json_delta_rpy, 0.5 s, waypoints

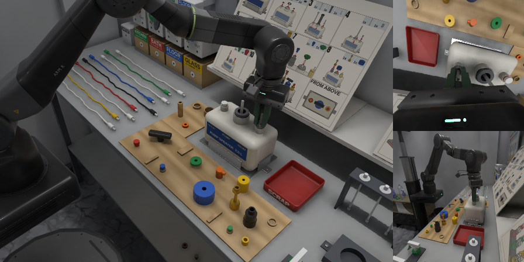R 603 -402 939, 0 0 -100, -23 97 0, 12. Base. Camera -50 -762 1510, 56 52 -65, 69 -73 1

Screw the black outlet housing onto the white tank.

{"arm": {"position": {"x": 0.0, "y": 0.2, "z": -0.6}, "grip": 0.24}}
